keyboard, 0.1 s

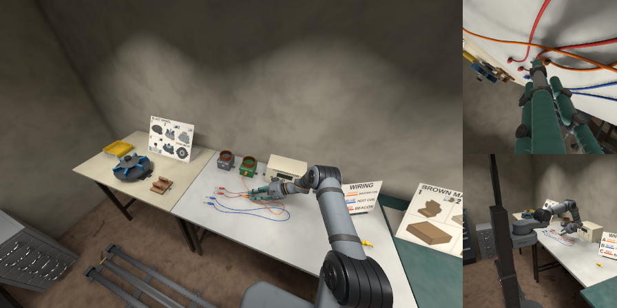R 125 797 567, -79 57 23, 54 82 -17, 29. Base. Camera 842, 0 64 77, 100 0 0

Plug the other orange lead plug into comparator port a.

> a6 f6 w2 e1
